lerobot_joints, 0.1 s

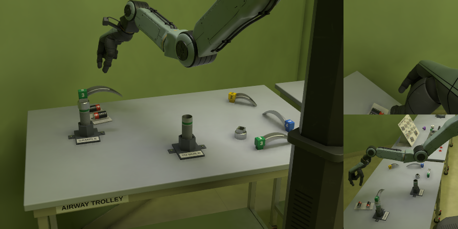R joints 6 42 62 13 -65 11, 856 -2 179, 7 32 -95, 98 -20 0, 20, tips 19 29 149, 20 84 150, 8 53 89, -13 48 79. Torso joints 745. Base. Camera -537 802 697, 71 -57 -41, -63 -77 -1
{"j1.pos": 6.1, "j2.pos": 42.1, "j3.pos": 62.1, "j4.pos": 12.7, "j5.pos": -65.2, "j6.pos": 10.8, "grip.pos": 17, "thumb_x.pos": 19.4, "thumb_y.pos": 29.0, "thumb_z.pos": 148.7, "index_x.pos": 20.1, "index_y.pos": 83.8, "index_z.pos": 150.0, "middle_x.pos": 8.1, "middle_y.pos": 52.6, "middle_z.pos": 89.4, "ring_x.pos": -13.1, "ring_y.pos": 48.5, "ring_z.pos": 79.5, "t1.pos": 744.5, "forward.pos": 0.0, "left.pos": 0.0, "turn_left.pos": 0.0}

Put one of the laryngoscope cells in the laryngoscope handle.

{"j1.pos": 6.1, "j2.pos": 41.7, "j3.pos": 60.3, "j4.pos": 13.2, "j5.pos": -62.6, "j6.pos": 10.8, "grip.pos": 18, "thumb_x.pos": 19.4, "thumb_y.pos": 28.4, "thumb_z.pos": 149.2, "index_x.pos": 20.0, "index_y.pos": 83.9, "index_z.pos": 149.6, "middle_x.pos": 8.0, "middle_y.pos": 52.7, "middle_z.pos": 89.2, "ring_x.pos": -13.1, "ring_y.pos": 48.5, "ring_z.pos": 79.6, "t1.pos": 744.5, "forward.pos": -0.1, "left.pos": 0.0, "turn_left.pos": 0.0}
